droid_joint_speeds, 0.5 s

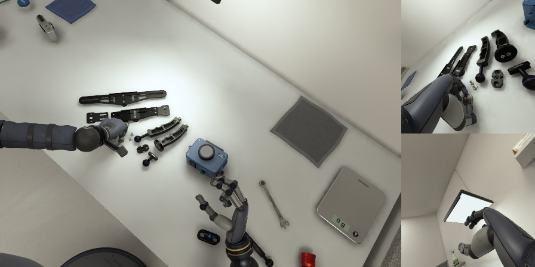R joints 6 12 1 107 128 -51 -30, 480 -106 311, 0 99 15, 72 -11 69, 42, tips 15 18 125, 24 75 125, 6 75 125, -10 40 66, -21 39 59. L joints 33 54 -60 108 19 -67 74, 510 277 -4, 0 0 -100, -97 -26 0, 13, tips 17 -27 107, 17 -66 108, 6 -44 67, -10 -40 59, -21 -40 54. Torso joints 720. Camera 278 -169 1019, 39 22 -90, 63 -77 8

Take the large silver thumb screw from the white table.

[0.00, 0.00, 0.00, 0.00, 0.00, 0.00, 0.00, 0.57, 0.000, 0.000, 0.000, 0.000, 0.000, 0.000, 0.000, 0.000, 0.000, 0.000, 0.000, 0.000, 0.000, 0.000, 0.000, 0.18, 0.11, 0.14, 0.26, 0.31, -0.28, -0.09, 1.00, 0.000, 0.000, 0.000, 0.000, 0.000, 0.000, 0.000, -0.002, -0.004, 0.000, 0.000, 0.000, 0.000, -0.001, -0.003, 0.001]
